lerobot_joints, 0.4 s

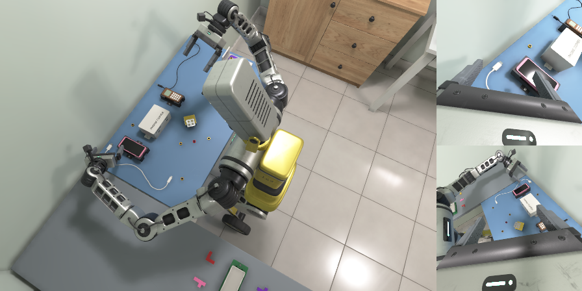R joints 76 53 -24 111 -62 89 -2, 374 -155 367, 21 80 -56, 95 -31 -9, 110. L joints 61 51 -52 70 -73 61 -52, 606 260 84, 43 -66 -61, -83 -55 0, 108. Torso joints 318. Base. Camera -25 397 1151, 18 -34 -92, -88 -48 0
{"right_j1.pos": 76.3, "right_j2.pos": 53.2, "right_j3.pos": -23.6, "right_j4.pos": 110.9, "right_j5.pos": -62.2, "right_j6.pos": 89.1, "right_j7.pos": -2.0, "right_grip.pos": 100, "left_j1.pos": 61.0, "left_j2.pos": 50.5, "left_j3.pos": -52.4, "left_j4.pos": 70.4, "left_j5.pos": -72.8, "left_j6.pos": 60.8, "left_j7.pos": -52.2, "left_grip.pos": 98, "t1.pos": 318.5, "forward.pos": 0.0, "left.pos": 0.0, "turn_left.pos": 0.0}

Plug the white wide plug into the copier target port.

{"right_j1.pos": 76.3, "right_j2.pos": 53.2, "right_j3.pos": -23.6, "right_j4.pos": 110.9, "right_j5.pos": -62.2, "right_j6.pos": 89.1, "right_j7.pos": -1.9, "right_grip.pos": 100, "left_j1.pos": 62.8, "left_j2.pos": 40.2, "left_j3.pos": -53.3, "left_j4.pos": 53.9, "left_j5.pos": -73.7, "left_j6.pos": 61.1, "left_j7.pos": -61.1, "left_grip.pos": 33, "t1.pos": 318.5, "forward.pos": 0.0, "left.pos": 0.0, "turn_left.pos": 0.0}
